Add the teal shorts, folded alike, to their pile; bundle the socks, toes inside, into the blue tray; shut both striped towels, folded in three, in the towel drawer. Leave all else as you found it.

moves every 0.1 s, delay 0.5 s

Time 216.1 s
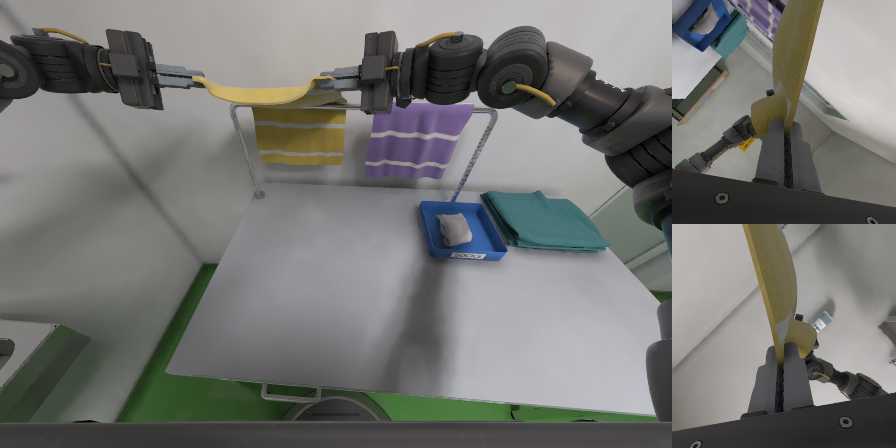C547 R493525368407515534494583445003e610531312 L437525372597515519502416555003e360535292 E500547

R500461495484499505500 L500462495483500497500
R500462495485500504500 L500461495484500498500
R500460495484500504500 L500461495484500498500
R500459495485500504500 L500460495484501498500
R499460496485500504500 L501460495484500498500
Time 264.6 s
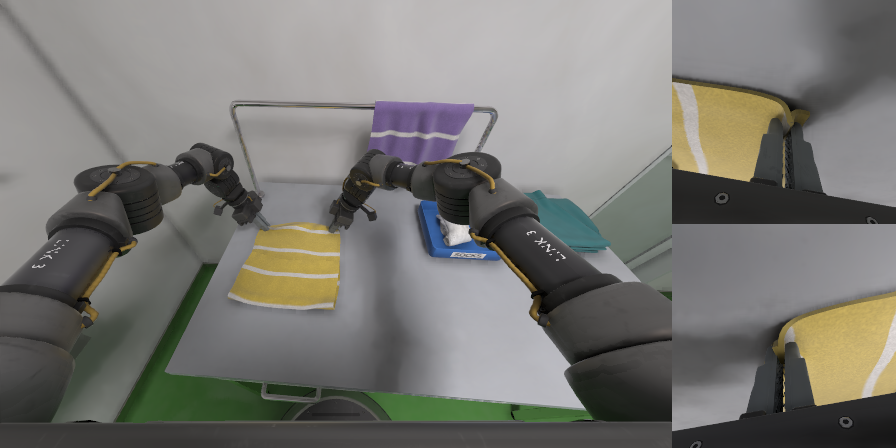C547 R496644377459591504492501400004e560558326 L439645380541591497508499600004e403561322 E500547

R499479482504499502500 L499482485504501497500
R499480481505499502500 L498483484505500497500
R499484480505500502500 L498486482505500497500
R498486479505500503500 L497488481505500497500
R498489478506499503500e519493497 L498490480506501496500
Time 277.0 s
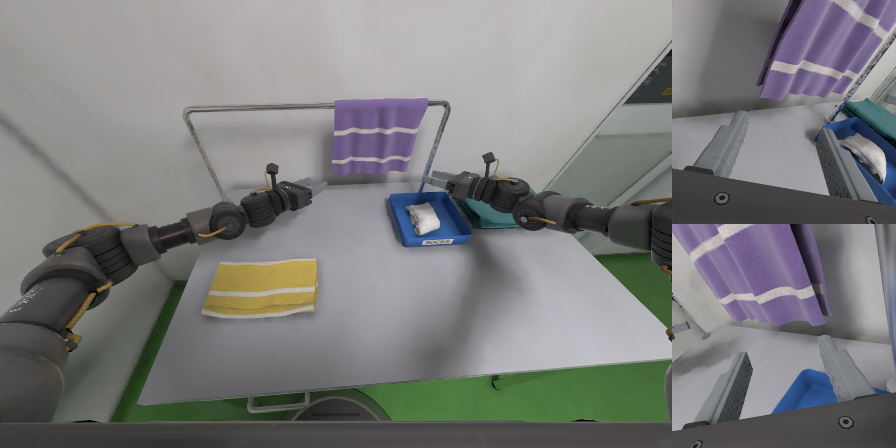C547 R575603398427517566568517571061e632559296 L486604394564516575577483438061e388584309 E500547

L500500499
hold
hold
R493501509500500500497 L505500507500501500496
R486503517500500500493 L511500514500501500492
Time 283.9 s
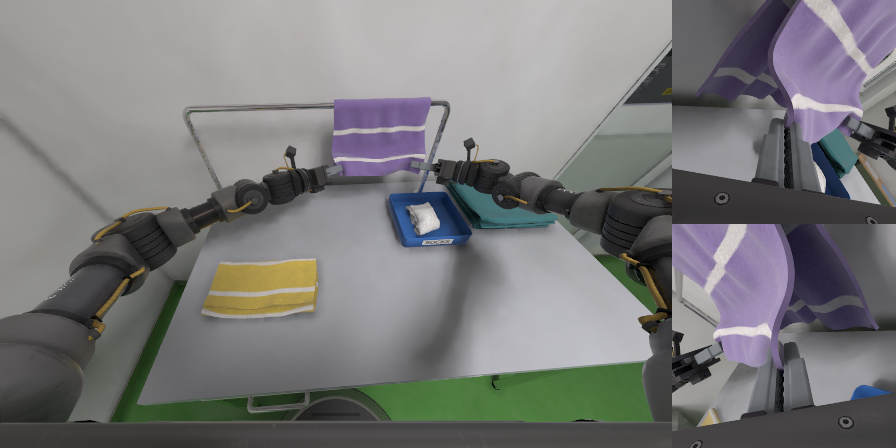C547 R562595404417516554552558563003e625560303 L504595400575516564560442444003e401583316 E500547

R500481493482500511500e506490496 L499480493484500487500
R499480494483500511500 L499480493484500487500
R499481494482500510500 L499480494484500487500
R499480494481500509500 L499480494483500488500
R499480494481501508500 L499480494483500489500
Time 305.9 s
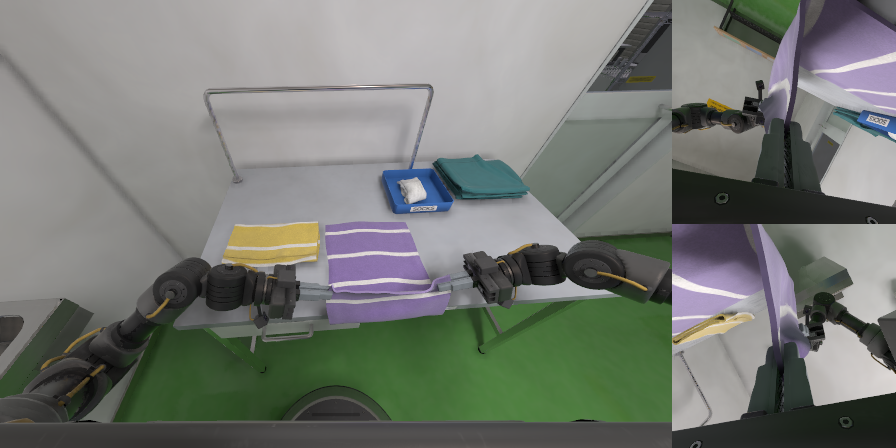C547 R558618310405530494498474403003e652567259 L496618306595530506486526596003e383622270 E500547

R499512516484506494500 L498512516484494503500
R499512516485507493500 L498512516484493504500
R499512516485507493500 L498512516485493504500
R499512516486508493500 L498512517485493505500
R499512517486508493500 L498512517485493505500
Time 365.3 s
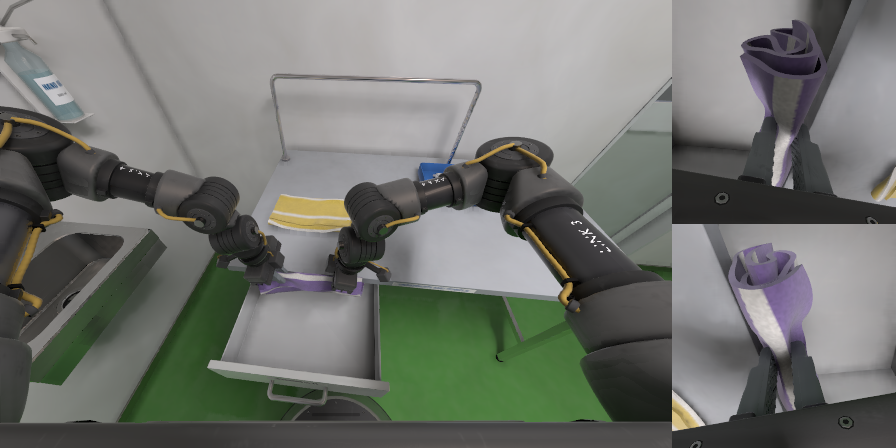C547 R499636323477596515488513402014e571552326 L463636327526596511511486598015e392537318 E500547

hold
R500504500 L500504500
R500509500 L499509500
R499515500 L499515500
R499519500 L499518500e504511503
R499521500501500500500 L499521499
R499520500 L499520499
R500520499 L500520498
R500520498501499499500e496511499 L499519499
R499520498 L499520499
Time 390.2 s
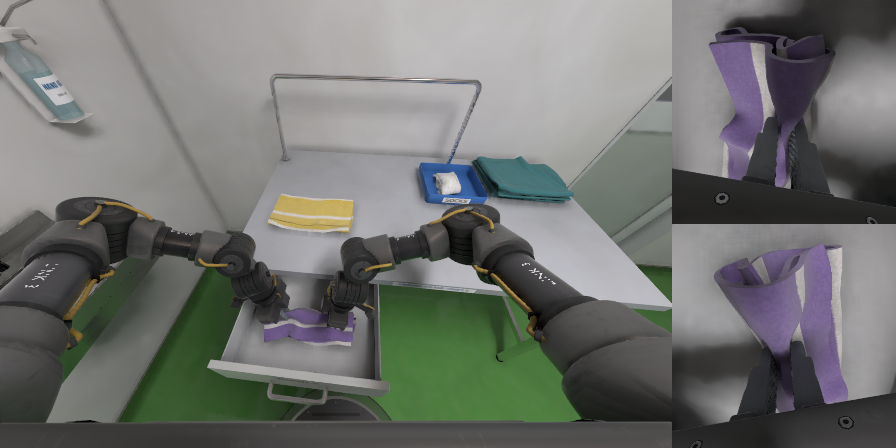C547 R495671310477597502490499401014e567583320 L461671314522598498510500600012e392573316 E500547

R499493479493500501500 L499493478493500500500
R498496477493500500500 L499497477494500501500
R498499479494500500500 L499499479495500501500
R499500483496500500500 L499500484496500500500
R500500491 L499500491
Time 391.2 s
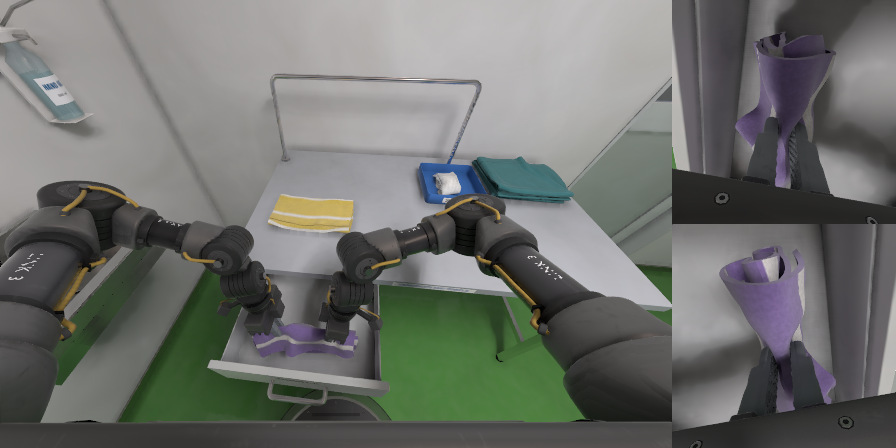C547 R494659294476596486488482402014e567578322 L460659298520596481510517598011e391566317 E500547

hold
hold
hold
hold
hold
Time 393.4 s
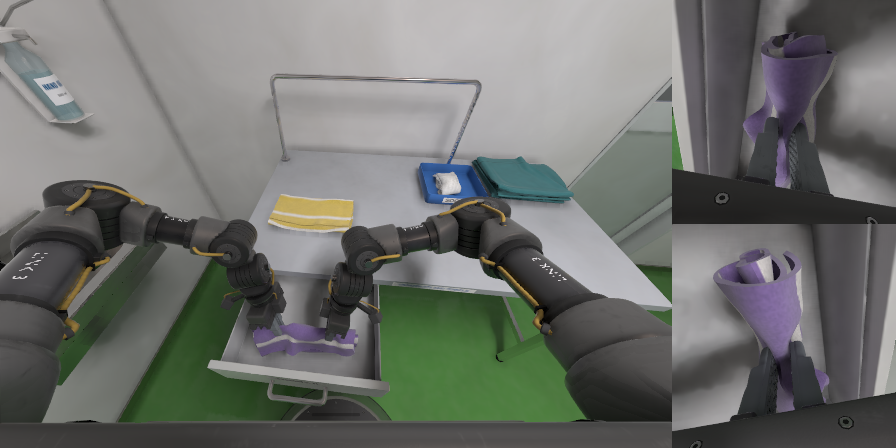C547 R494660296475594476490472404013e570580321 L461660300519594471511528595011e394566318 E500547

R501506508 L501506509
R500503504501500500500
L500501501501500500500
hold
hold
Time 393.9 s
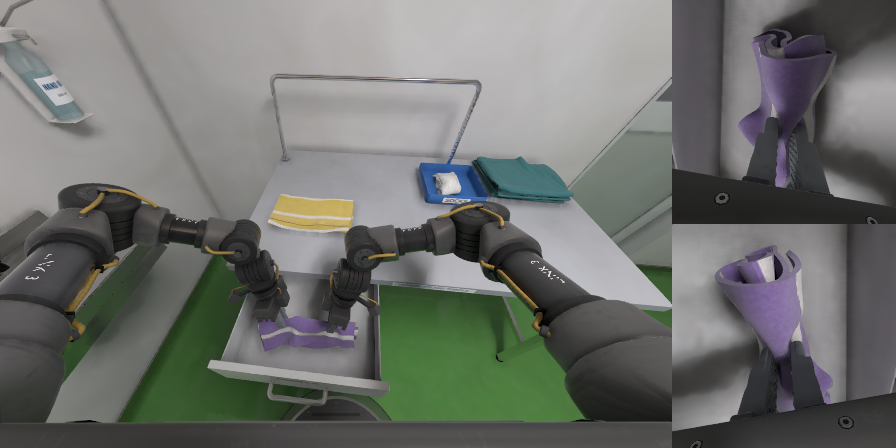C547 R495666304475594478490475404013e570582320 L461666307519594473511525596011e396568319 E500547

hold
hold
hold
hold
R501501502503500499524 L500501502503500499526
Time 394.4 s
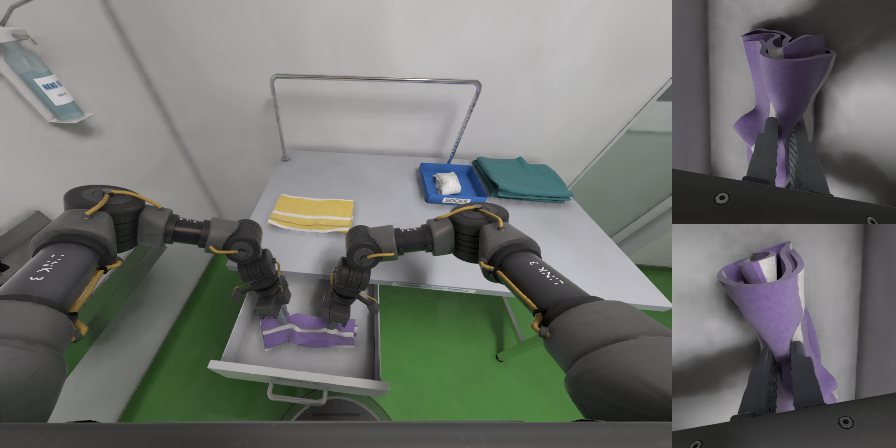C547 R495668305475594479490476404013e570582320 L462667309519595474511524596011e397569319 E500547

R501502504506501499540 L501502504506500499540
R501502505508501499540 L501502505508500499540
R500501505509500499540 L501501505509500499540
R501500504509500499540e496495502 L500501505509500499540
R500500504508500499540 L500501504508500499533
R500499502505500500531
L500500501502500500500
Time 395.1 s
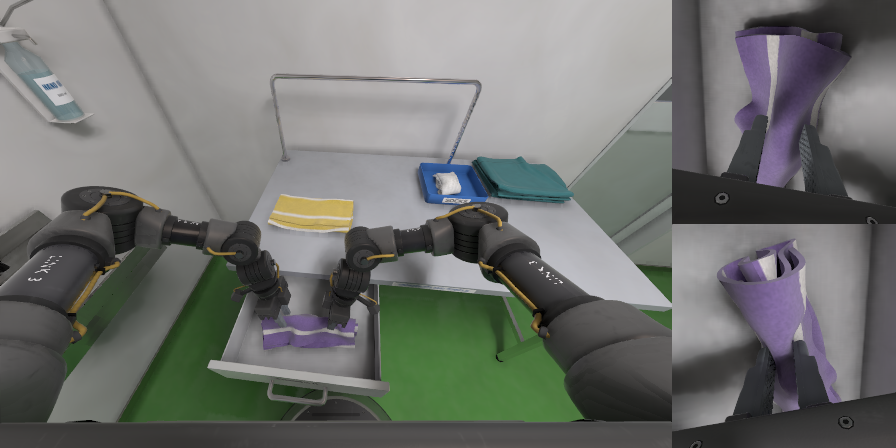C547 R496668307476596485489482402032e570582320 L462668310520596480511518598044e396569318 E500547

R501500500501500500500
hold
hold
hold
hold
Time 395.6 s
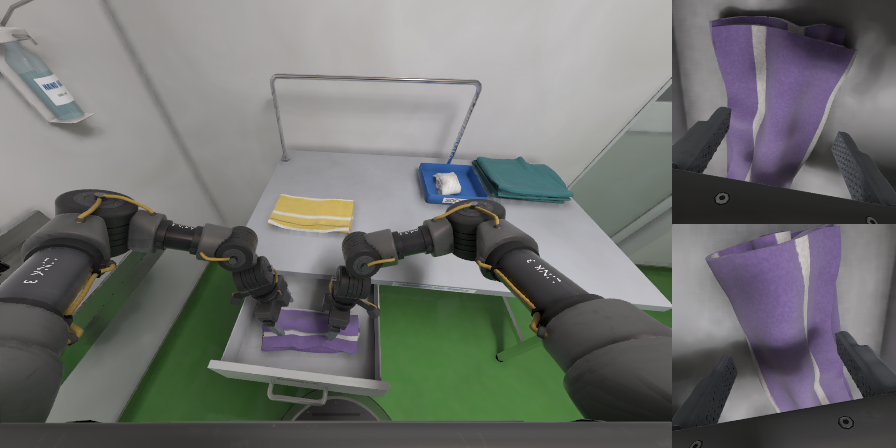C547 R496668308477597495489493401092e569581321 L462668312522597490511508599092e394570317 E500547

R506500498500500498503 L494499500501500501503
R514500496500500496506 L486499499502500503506
R523499494501500494500 L476498499503500506500
R529498493502500492504 L470498499503500507504e490490497
R531498493502499492500 L467498499503500508500e490489497
R532498493502499491504 L466498498503500508504e489490496
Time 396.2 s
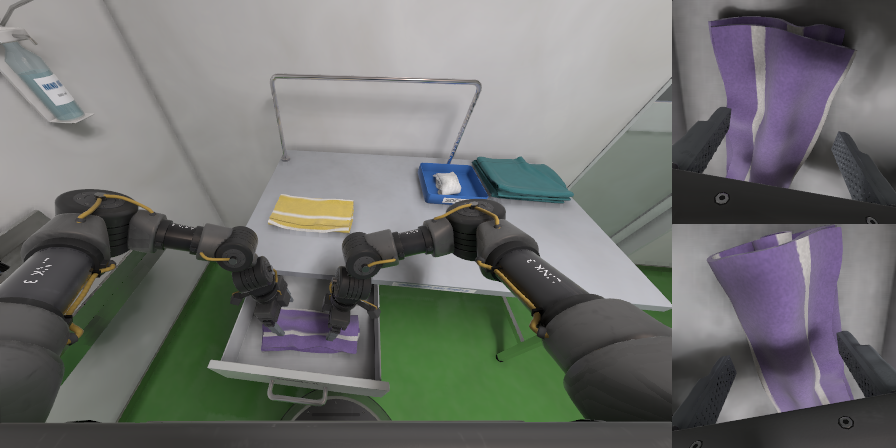C547 R496668308477597496489493401092e569581321 L462668312521597490511507599092e394570317 E500547

R532499492501500491500 L466498498503500509500
R531498492501500491500e500487504 L467498498503501508500
R526499494501500493500e499486504 L474498499503501507500
R518498496501499495500e497491502 L482499500502500505500
L490500500
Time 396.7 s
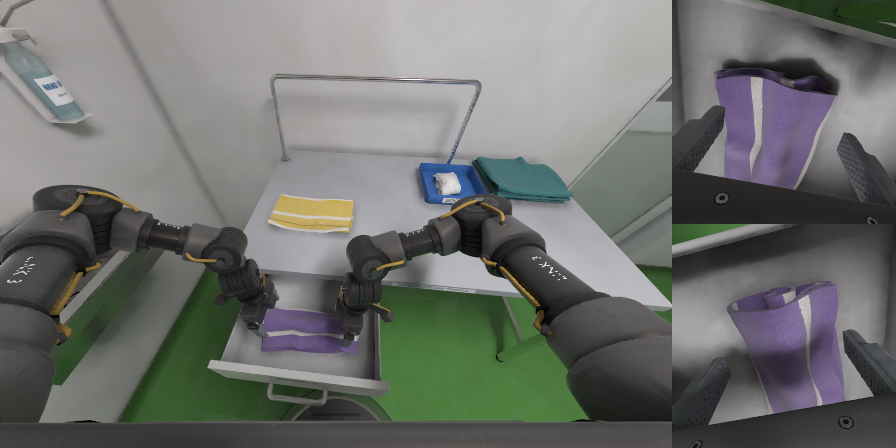C547 R510668305489599498489497401106e572578322 L447667312510599496511503599106e388566315 E500547

R504500500500500499500
R501500500
hold
hold
R494498497501500501492 L505498496501500498492
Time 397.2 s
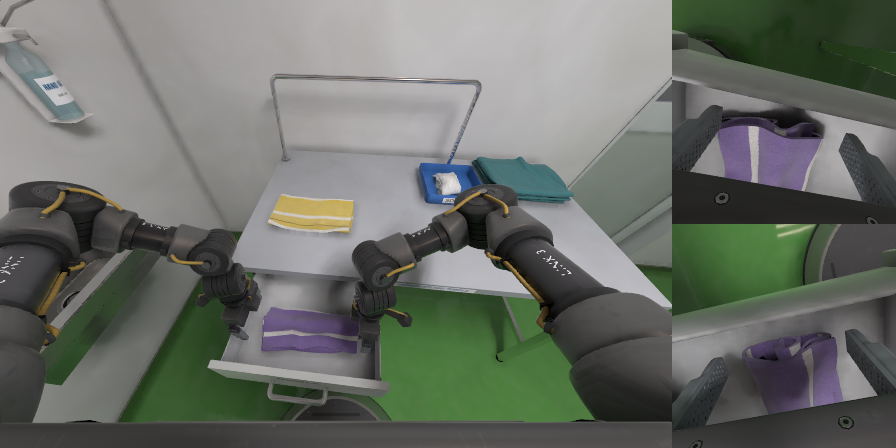C547 R520667302500600500489500401106e572574323 L436667311500600500511500599106e385563314 E500547

R487497494502500503474 L511496491502500497474
R479496491504500505500 L518496485502501495500
R475496489504500506480 L523497483503501493473
R473498489505499506500 L525498484503500492500
R472501490504499506492 L525500485503500493492
R472505492504499506500 L525505486503501493500
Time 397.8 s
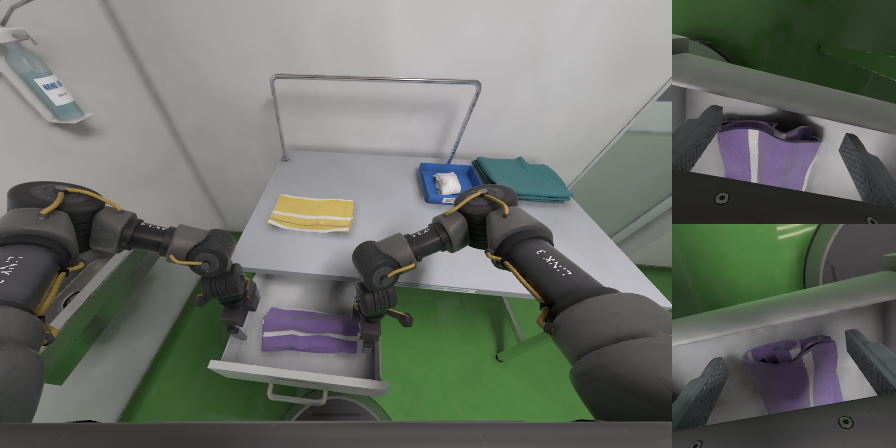C547 R520667301500600500489500401101e572574323 L436667311501600500511500599106e385563314 E500547

R474509494504500507493 L525509487503501493493
R475514494505500507500 L525514488503501493500e506522497
R475517495504500506496 L524517489503500494496
R480516497503499504500 L519516491502500495500
R486512498502499503500e494511495 L513512494501500496500
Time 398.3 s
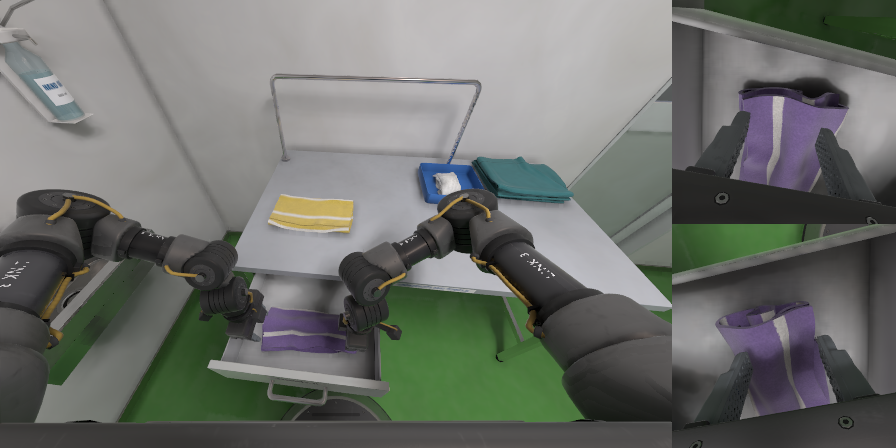C547 R508666297491599507489506401059e563577322 L447666304511599505511494599058e385567313 E500547

R493507499502500502500e497505498 L507507497
L503503499501500499500
hold
hold
R500500500
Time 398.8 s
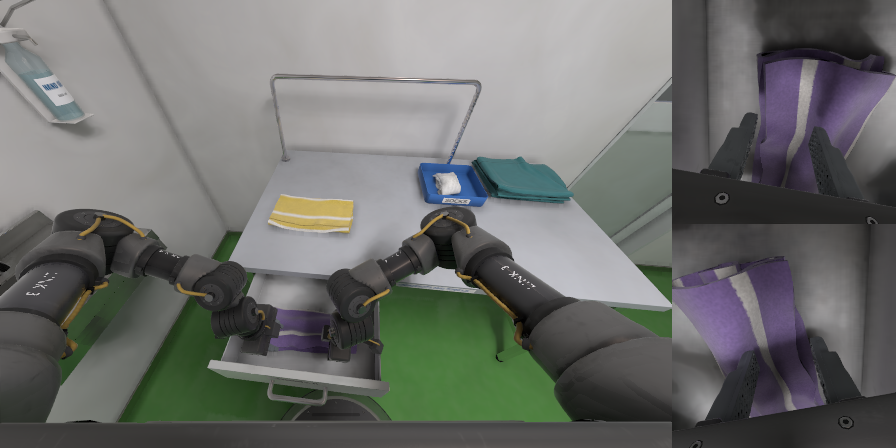C547 R496672295481597513489511401048e557586319 L458672298521597509511489599047e389578312 E500547

hold
R500502500 L500503500
R500506500 L500507500
R500510500 L500510501
R500511501 L500510501
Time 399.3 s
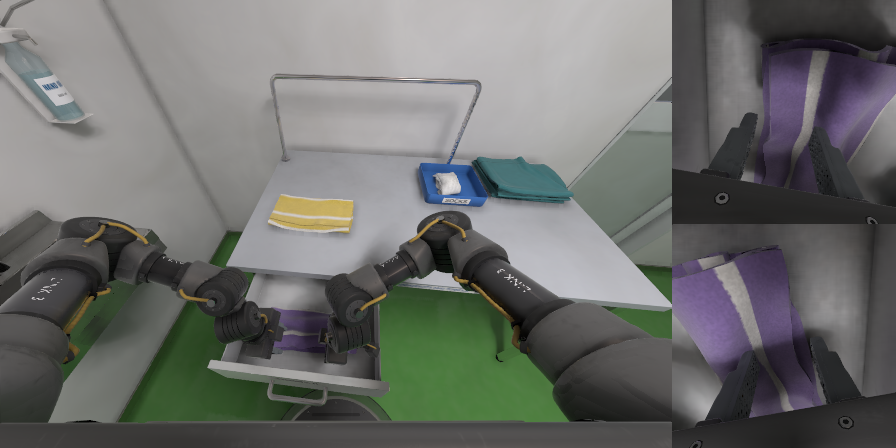C547 R494674294480597515489513401048e556587318 L460674297524597510511487599047e389581311 E500547

R500511501500500501500 L500511501
R500511500 L500511500
R500509500 L500508501
hold
L500501500499501499500
hold
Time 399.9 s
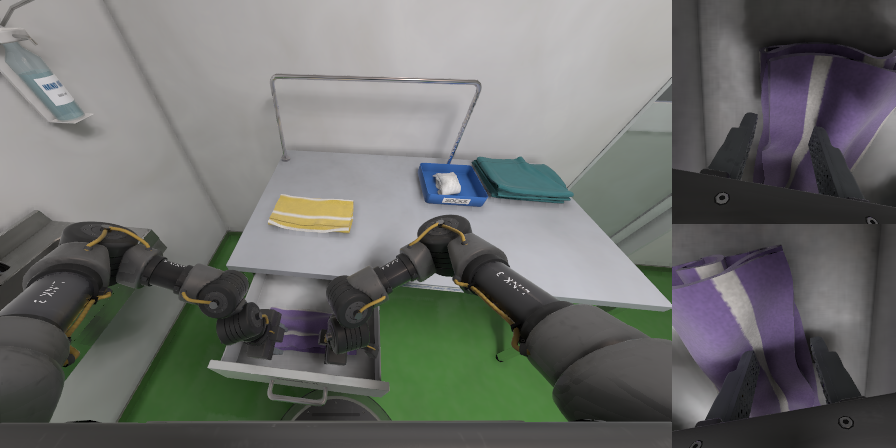C547 R494677295480597515489513401048e557589317 L460677297523597510511487599047e388583310 E500547

L500500500500500500500
hold
hold
hold
hold
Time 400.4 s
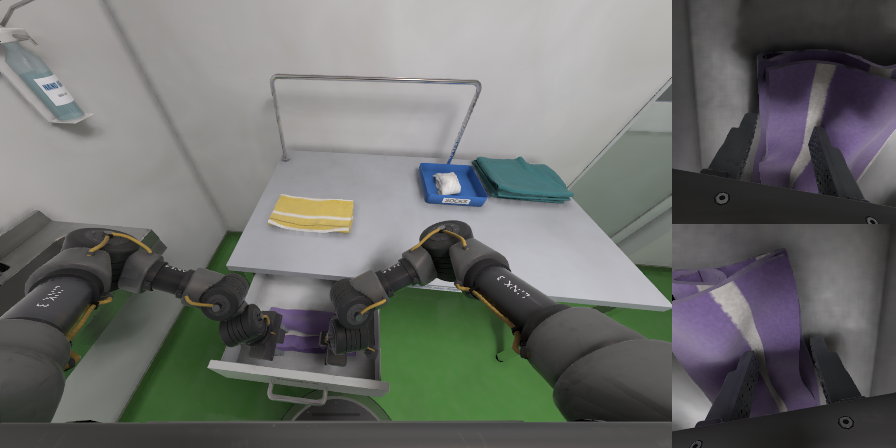C547 R494680295479597515489513401048e559592316 L460680298524597509511488599047e388585308 E500547

R500501500 L500501500
R500502500 L501502500
L501503500
R500502500 L501503500
R500502500 L500503501
L501503501
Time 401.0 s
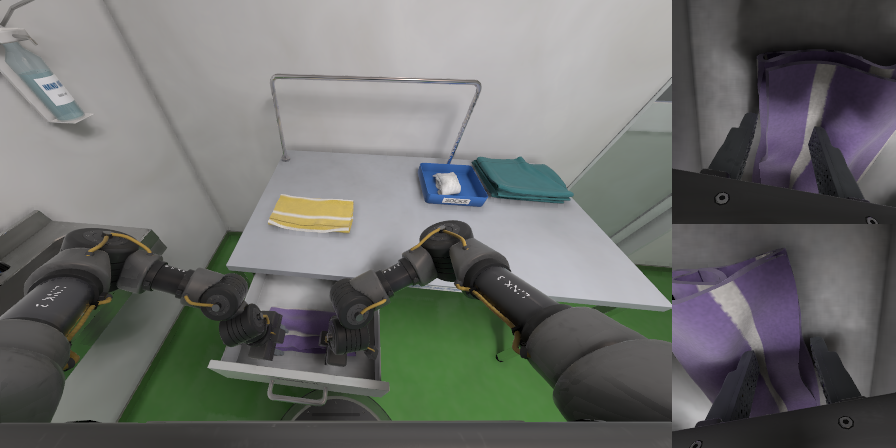C547 R494680295479597515489513401048e559592316 L460681298524597509511488599047e388586308 E500547

R500502500
L501502500
R500503500
hold
L500502500
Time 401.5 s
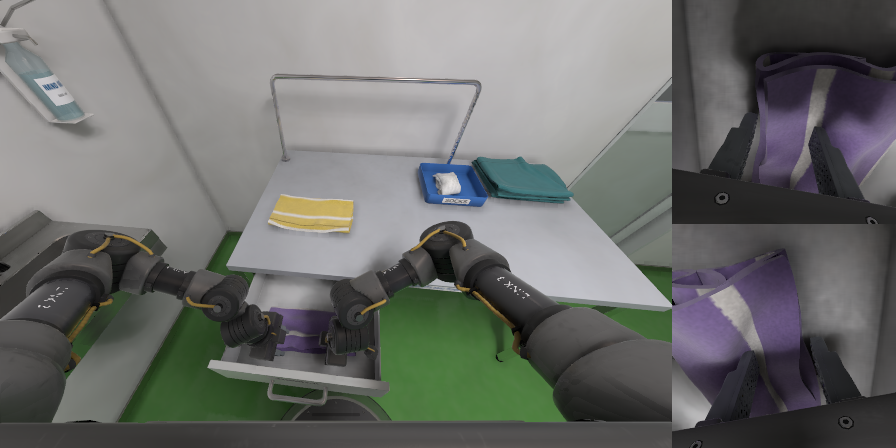C547 R494681295479597515489513401048e559592316 L460682298524597509511488599047e388587308 E500547

hold
hold
hold
R500502500500499499500 L500502500
R500503500501499499496 L500502500499500500495
R500503501502500499500 L500502501500500500500
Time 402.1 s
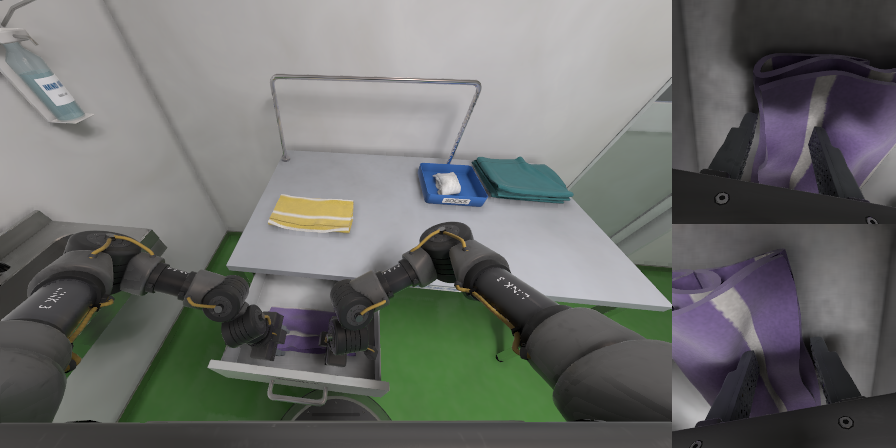C547 R494681295479597515488513402048e559593316 L460682298524597510511487599047e388587308 E500547

R500503502503500500493 L501502502500500500490
R500503503503500500500 L501502502501500500500
R501503502503500499495 L500502502501500500497
R501502503503500499500 L500502503501500500500
R500502502503500499495 L500502503501500500496
R500502503503500500500 L500502503502500500500
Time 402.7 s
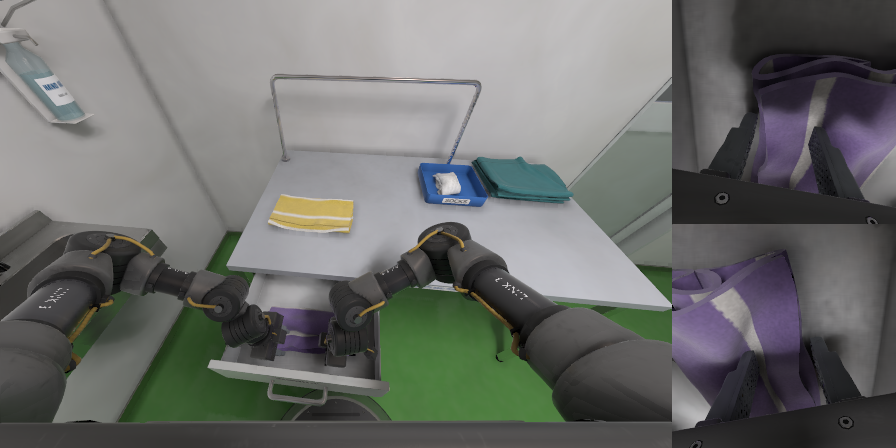C547 R494682295479596518489516402042e557593316 L460682298524597510511487599038e388587308 E500547

R501502503504500500496 L500502502502500500496
R501501503504500499500 L500502502502500500500
R500501503504500499496 L500502502502500500495
R500501503503500499500 L500502503503500500500
R501502503502500500495 L500502503504500500496
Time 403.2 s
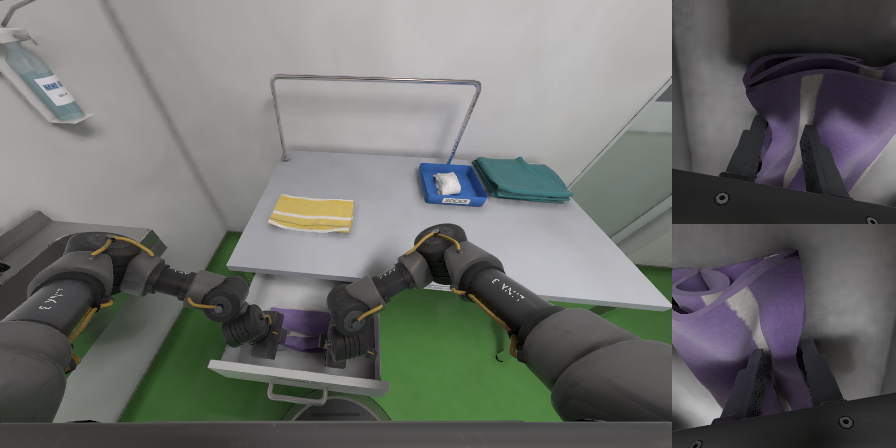C547 R494682296480595523489521403031e556594315 L461683300524596512511485598031e388588308 E500547

R501501503502500500500 L500502503504500499500
R501501503502500499496 L500502503503500499494
R500501503502500499500 L500502503503500500500
R500501504501500500491 L500502503503500500492
R501500503500500500491 L500502502502500500492
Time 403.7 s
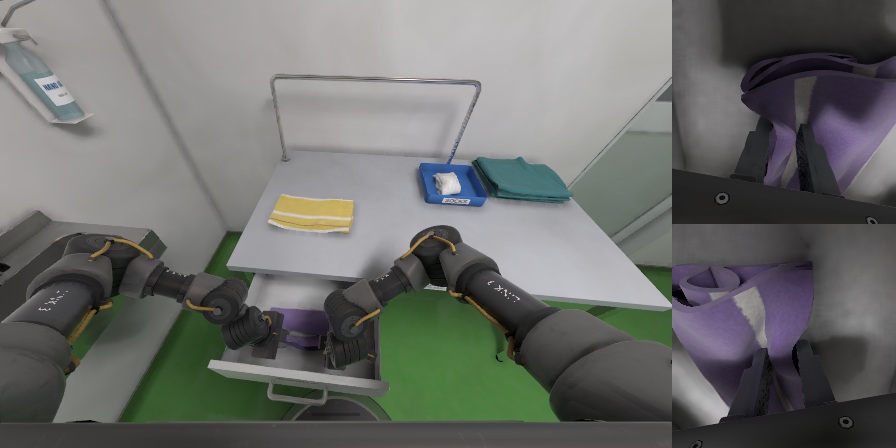C547 R494682297481594529489527404024e554594315 L461683300524596516511481598023e387588307 E500547

R501500503500500500493 L500502502500500500494
R500501502500500500493 L499502502500500500494
R500501502500500500493 L499502501500500500495
L499502501500500500495
L499502500499500500495
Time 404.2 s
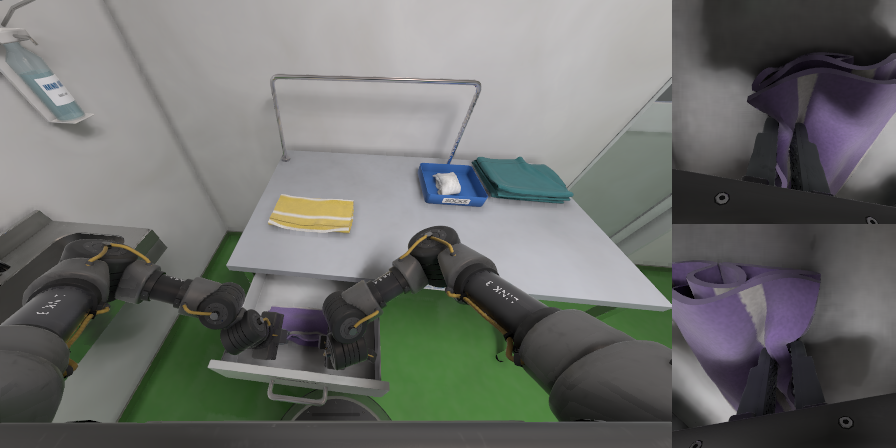C547 R494682299481593532489530405014e554594315 L461682302525594522511475596012e385590305 E500547

hold
hold
R500496501499500500500 L499496501500500501500
R501490501498500500500 L499490503
R501483502497500500500 L500483505499500501500
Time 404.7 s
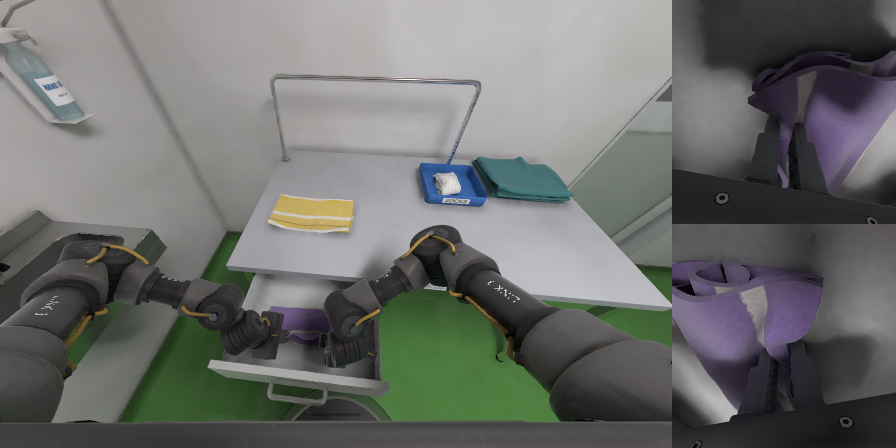C547 R494682299481593531489530405014e554594315 L461682302526594522511474596010e385590305 E500547

R501479503496500500500e499481509 L501478505
R500476504496500500500 L501475506498500501500
R500476505496500500500 L501475507e509475516
R500476507497500500500 L501475508497500501500e508472516
R501476509497500500500 L501475509e507474513
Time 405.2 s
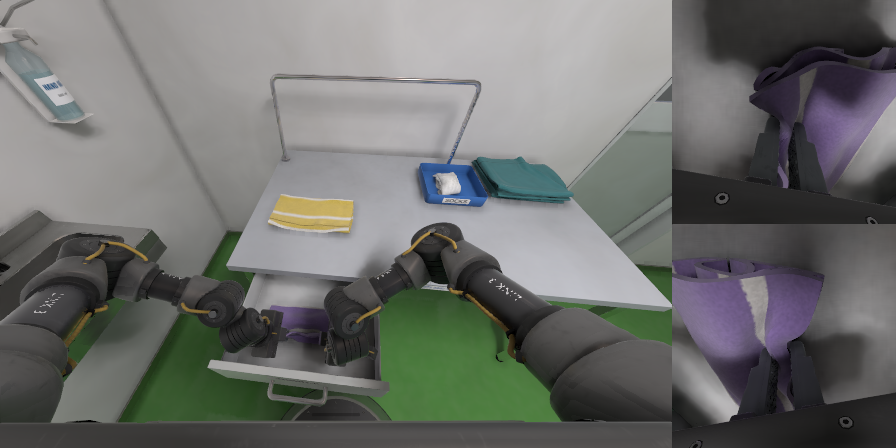C547 R495678299481594529490528404013e555592316 L461679303525594522511475596009e386587306 E500547

R502476510497500500500e503472510 L501476510497500500500e505473510
R502476510497500500500e501465511 L501476510497500500500e504474509
R501475510497500500500e502466509 L501476510497501500500
R501475510497500500500 L501476510497500501500
R501475510 L501475509497500501500
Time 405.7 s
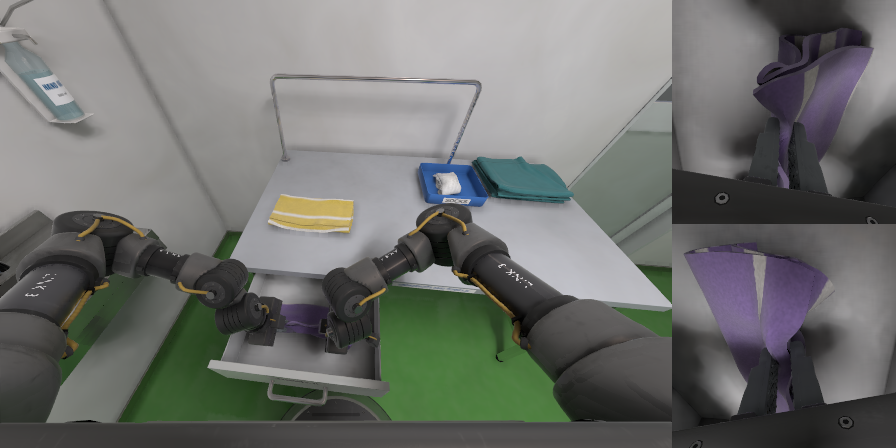C547 R495668302480595524489522403013e555583320 L461668306524595519511478597009e388578312 E500547

R501476509498500500500 L501475509
R501476507498500500500 L501475508498500500500
R501475508 L501475508
R500475507499500500500 L501475507498500500500
R500476507499500500500 L501476506
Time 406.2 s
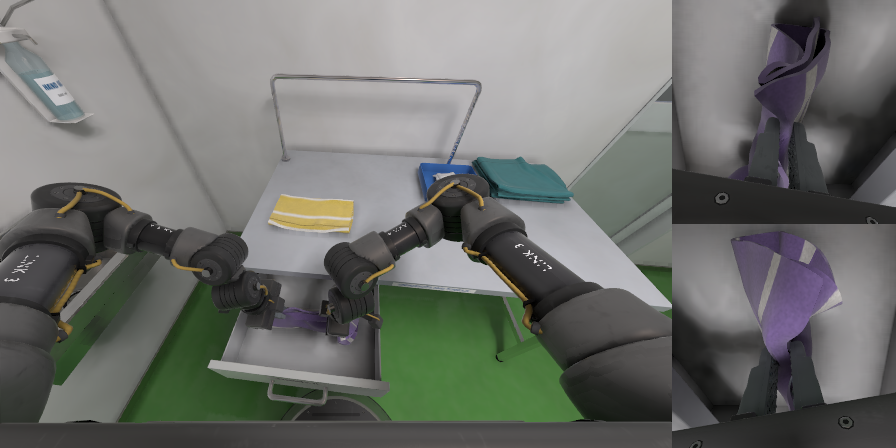C547 R496656307480596520489518402013e557569324 L462656311524596515511482598009e390566316 E500547

R500480505498500500500 L501480506498500500500
R501485504 L501486504
R500492502 L500493502
R500497501
hold
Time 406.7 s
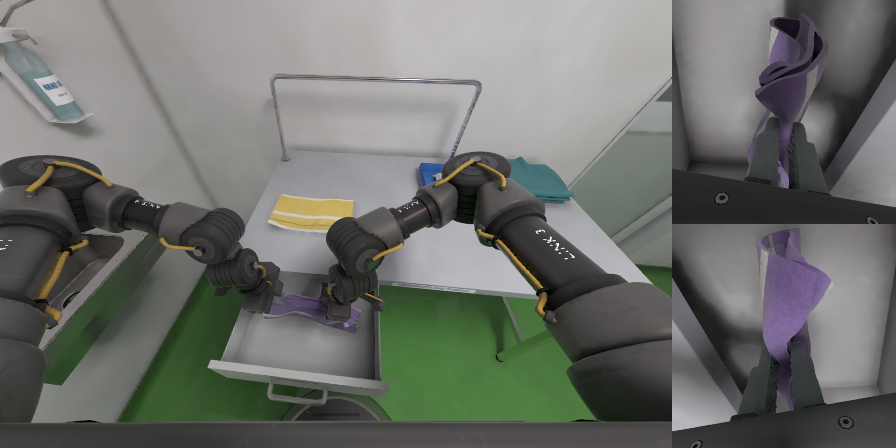C547 R496644311480596517489515402013e560559326 L462644315524596512511485598009e391554318 E500547

hold
hold
hold
hold
hold
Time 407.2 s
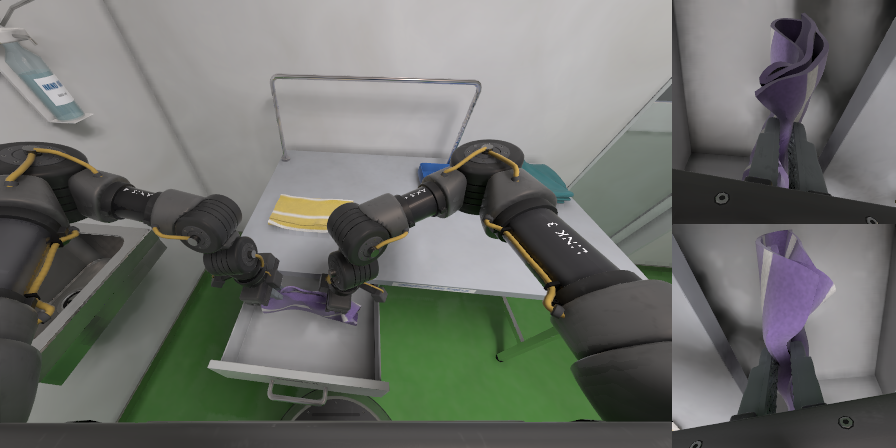C547 R496639312480597516489514402013e561553326 L462639316524597511511486598009e390549318 E500547

hold
hold
hold
hold
hold
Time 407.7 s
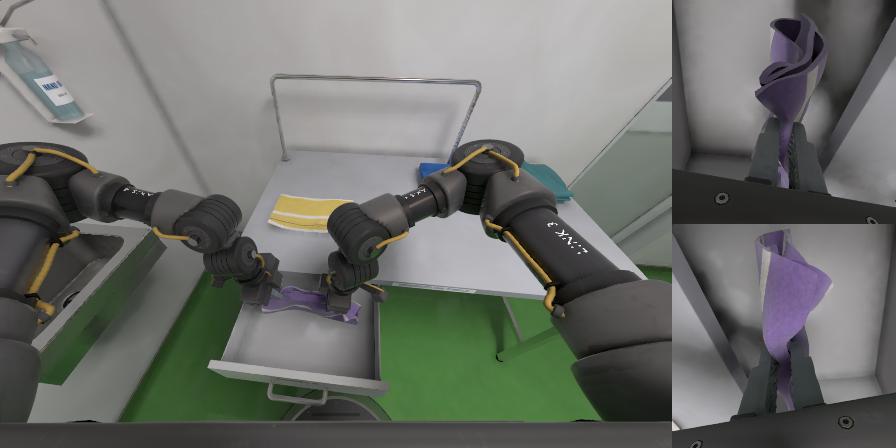C547 R496639312480597516489514402013e561553326 L462639316524597511511486598009e390549318 E500547

hold
hold
hold
hold
hold
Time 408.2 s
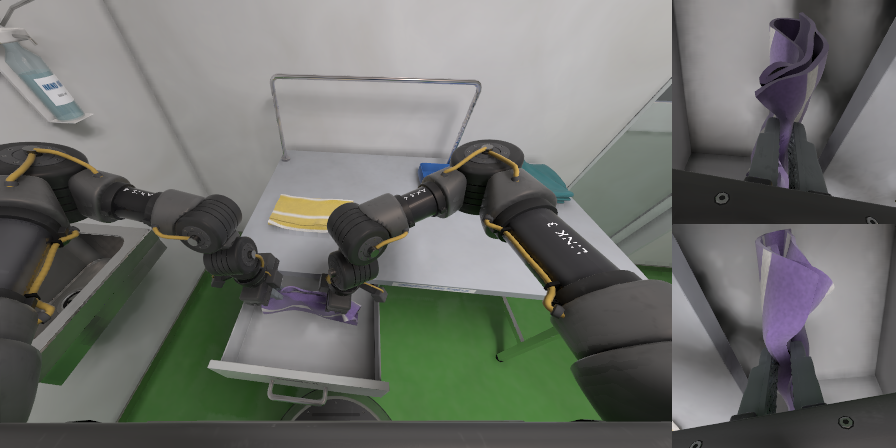C547 R496639312480597516489514402013e561554326 L462639316524597511511486598009e390549318 E500547

hold
R500489501501500501500e499481501 L500489501e501487500
R500477502e499466500 L501477502500501499500
R501463504501500502500e504456498 L501462504
R502456505501500502500e510458497 L501455505501500498500
R502453508502500503500e515460495 L502452507501500498500
R502452511502499502500 L503451510501501498500
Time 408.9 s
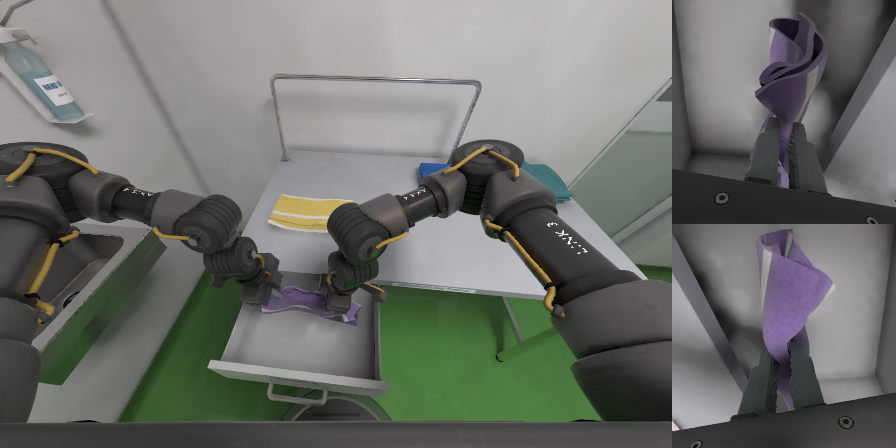C547 R496639312480597516489514402013e561552326 L462639316524597511511486598009e390548318 E500547

R503456512501499502500 L502456512501501498500
R503457514501499502500 L503457515501500497500
R504460515502500503500 L503460516501500497500
R504461517502500503500 L504461517501501497500
R505463520502500503500 L504463520501501497500e496479490
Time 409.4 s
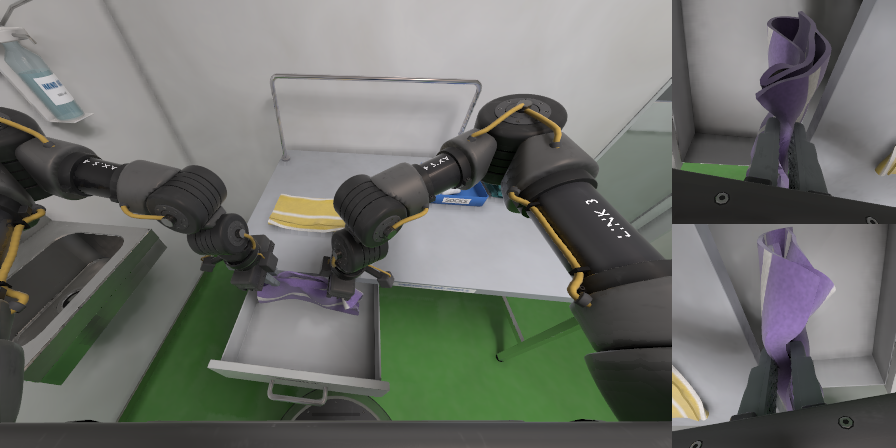C547 R496622314477596518489516402013e564535325 L463622318526596512511484598009e388534315 E500547

R505464524502499503500 L505463523502501497500e498480491
R506465527503499503500 L506464527502501496500e500482492
R507465530503499503500 L507466530502501496500e504488496
R507466534503500503500 L508467534502500496500e506489499
R508468536502500503500 L508468536502500497500
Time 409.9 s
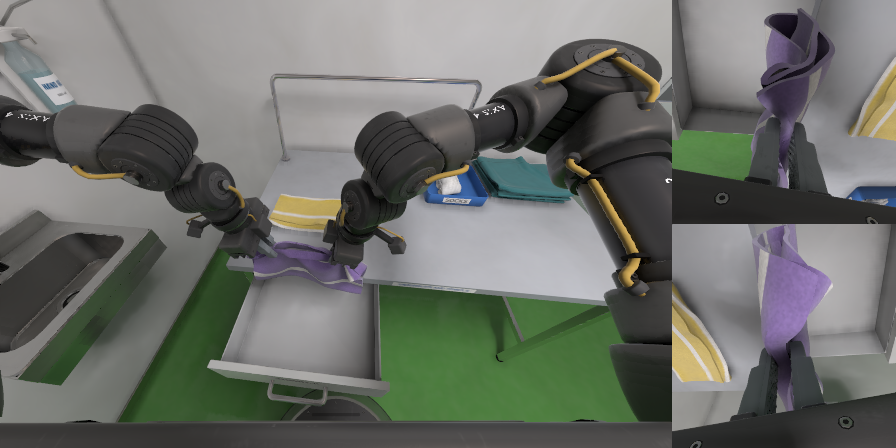C547 R498601321473594521489518402013e574521321 L464601325530594513512482598009e384521310 E500547

R509469539503500503500 L509469539502501497500
R510471541503499503500 L509471542502501497500
R510472544503499503500e507492494 L510472545503501496500
R510474545503500503500e504492495 L510474545503500496500
R508479538502500502500 L508480538
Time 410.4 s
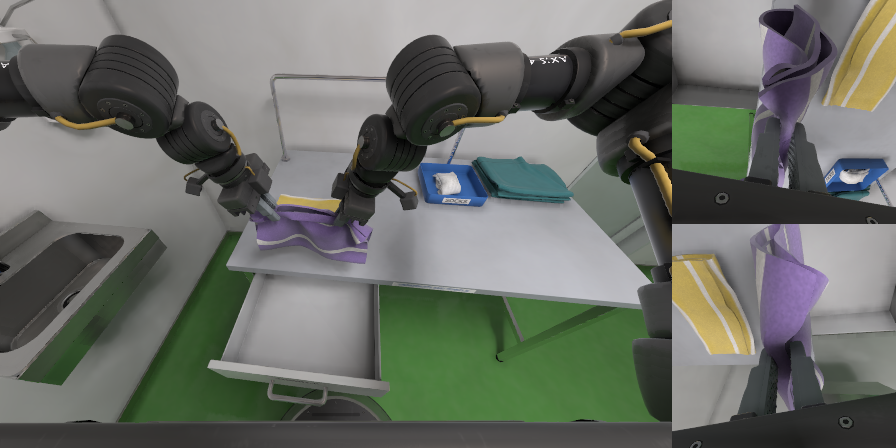C547 R502583336468591524489522403013e585513316 L468582340537592516511479597009e386512307 E500547

R506486527502500502500 L506486527502500498500
R503493514 L503493515
hold
hold
hold
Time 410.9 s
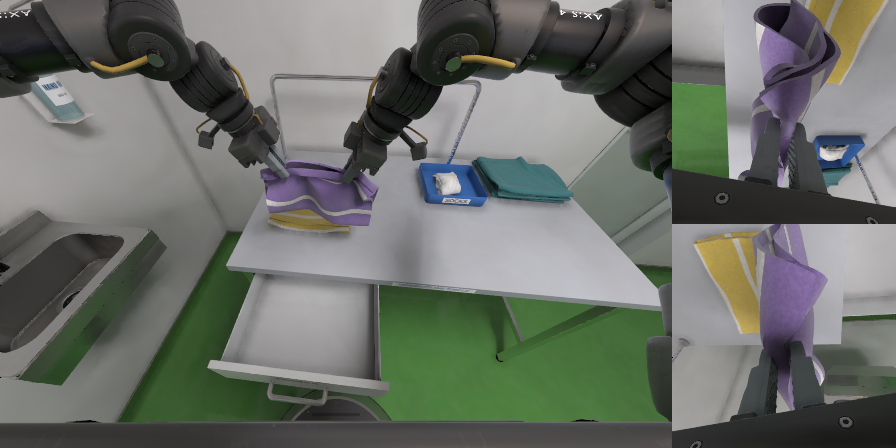C547 R506570355463589527489525404013e589510314 L472570359542589517512476596009e393509309 E500547

hold
hold
hold
R500499500
hold
